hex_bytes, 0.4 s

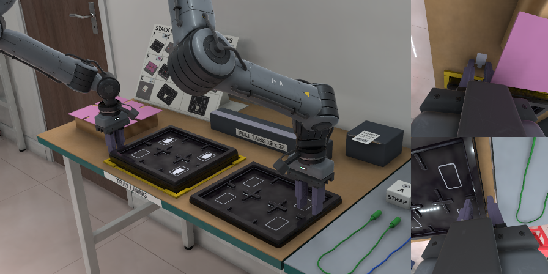R 197 684 1051, 0 100 0, 69 0 -72, 32. L -326 720 1486, 0 100 0, 67 0 75, 23. Base. Camera 732, -3 42 90, 100 7 0

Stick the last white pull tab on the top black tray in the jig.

800800800800800800A7A80172E800800800800C29800800800
